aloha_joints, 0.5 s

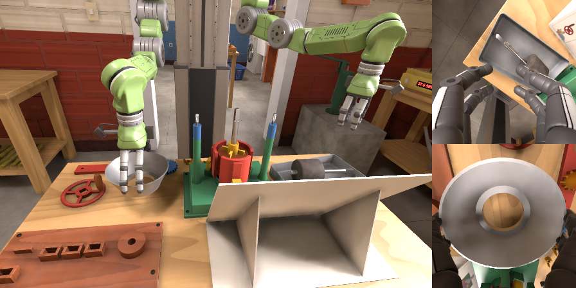R joints 3 1 39 54 142 114 -41, 526 -223 100, 0 0 -100, -100 -1 0, 126, tips 19 -89 136, 18 88 138, -18 87 138, -18 -90 136. L joints 31 -7 75 34 135 127 -125, 473 430 220, 0 0 -100, 65 -76 0, 33, tips 19 25 147, 18 -25 147, -18 -24 147, -18 25 146. Torso joints 790. Base. Camera 1051 -90 490, -85 14 -50, 13 99 5
[0.537, -0.127, 1.302, 0.599, 2.358, 2.211, -2.185, 0.27, 0.019, 0.025, 0.147, 0.018, -0.025, 0.147, -0.018, -0.024, 0.147, -0.018, 0.025, 0.146, 0.060, 0.012, 0.674, 0.947, 2.487, 1.990, -0.724, 1.00, 0.019, -0.089, 0.136, 0.018, 0.088, 0.138, -0.018, 0.087, 0.138, -0.018, -0.090, 0.136, 0.790, 0.000, 0.000, 0.000]

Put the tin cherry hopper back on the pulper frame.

[0.537, -0.127, 1.301, 0.599, 2.359, 2.210, -2.185, 0.27, 0.019, 0.025, 0.147, 0.018, -0.025, 0.147, -0.018, -0.025, 0.146, -0.018, 0.024, 0.147, 0.050, -0.057, 1.007, 0.946, 2.214, 2.425, -0.987, 1.00, 0.018, -0.077, 0.142, 0.018, 0.073, 0.145, -0.018, 0.068, 0.145, -0.018, -0.074, 0.144, 0.790, 0.000, 0.000, 0.000]
